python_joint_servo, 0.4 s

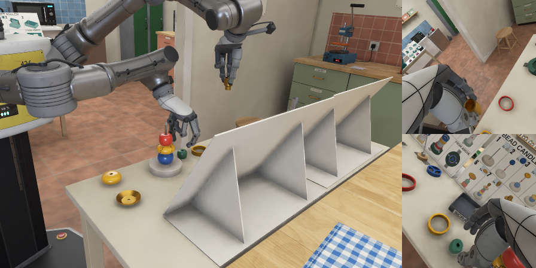R joints 96 5 -67 72 -127 91 -97, 576 242 65, 0 1 -100, 100 0 0, 44, tips 13 18 134, 26 79 136, 7 79 135, -11 45 64. L joints 128 45 -137 70 132 -107 157, 652 375 249, 1 0 -100, 72 -69 0, 20, tips 15 -28 134, 26 -64 136, 7 -65 135, -11 -47 60. Torso joints 636. Base. Camera 1055 -493 473, -45 80 -40, 86 51 5
right.servo_j([1.676, 0.080, -1.176, 1.248, -2.214, 1.582, -1.685])
right.gripper.move(0.044)
right.move_thumb(0.013, 0.018, 0.134)
right.move_index(0.026, 0.079, 0.136)
right.move_middle(0.007, 0.079, 0.135)
right.move_ring(-0.011, 0.045, 0.064)
left.servo_j([2.230, 0.792, -2.391, 1.227, 2.303, -1.869, 2.743])
left.gripper.move(0.020)
left.move_thumb(0.015, -0.028, 0.134)
left.move_index(0.026, -0.064, 0.136)
left.move_middle(0.007, -0.065, 0.135)
left.move_ring(-0.011, -0.047, 0.060)
torso.move(0.636)
base.move(0.000, 0.000, 0.000)

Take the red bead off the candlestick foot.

right.servo_j([1.711, 0.214, -1.096, 1.378, -2.149, 1.674, -1.721])
right.gripper.move(0.065)
right.move_thumb(0.012, 0.009, 0.134)
right.move_index(0.026, 0.089, 0.136)
right.move_middle(0.007, 0.089, 0.135)
right.move_ring(-0.011, 0.043, 0.070)
left.servo_j([2.228, 0.791, -2.391, 1.229, 2.303, -1.866, 2.746])
left.gripper.move(0.005)
left.move_thumb(0.009, -0.042, 0.131)
left.move_index(0.024, -0.057, 0.133)
left.move_middle(0.006, -0.060, 0.132)
left.move_ring(-0.011, -0.046, 0.061)
torso.move(0.639)
